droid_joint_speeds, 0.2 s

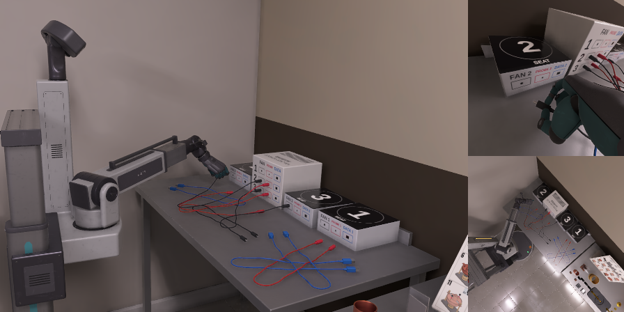R joints -35 97 130 -32 -70 93, 688 345 40, 26 33 -91, 71 -71 -5, 0, tips 17 36 104, 21 58 103, 7 32 69, -8 29 64, -17 31 57. Torso joints 452. Base. Camera -127 -1646 683, 40 89 -24, 92 -40 3

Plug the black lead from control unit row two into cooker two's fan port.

[-0.14, -0.03, 0.099, -0.34, -0.41, 0.72, 1.00, 0.002, -0.014, 0.011, -0.001, 0.013, 0.008, 0.000, 0.000, 0.000, 0.000, 0.000, 0.000, 0.000, 0.000, 0.000, 0.000, 0.000, 0.000, 0.00]
